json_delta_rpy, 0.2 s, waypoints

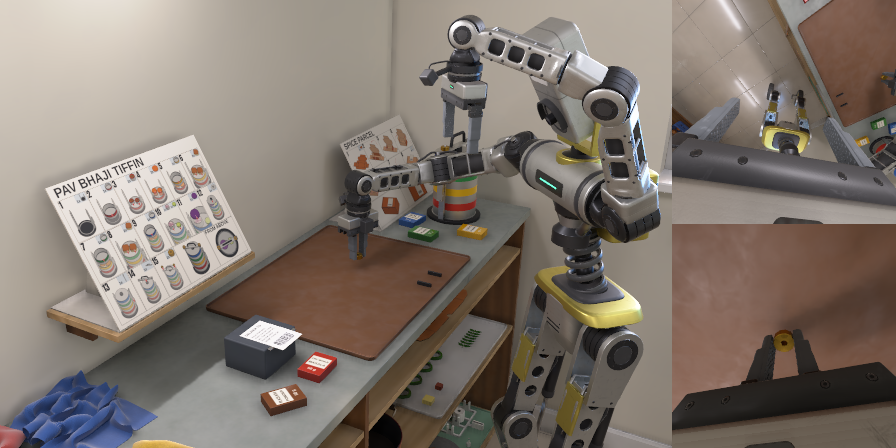R 457 -374 47, 1 0 -100, -89 -45 -1, 25. L 389 109 507, 0 0 -100, 0 -100 0, 110. Base. Camera 1001 1452 928, -24 -89 -38, -97 26 0

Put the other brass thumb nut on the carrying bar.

{"right": {"position": {"x": -12.3, "y": -15.4, "z": 45.0}, "rotation": {"roll": 0.0, "pitch": 0.1, "yaw": 0.0}, "grip": 0.00}, "left": {"position": {"x": -0.3, "y": 0.1, "z": 0.1}}}
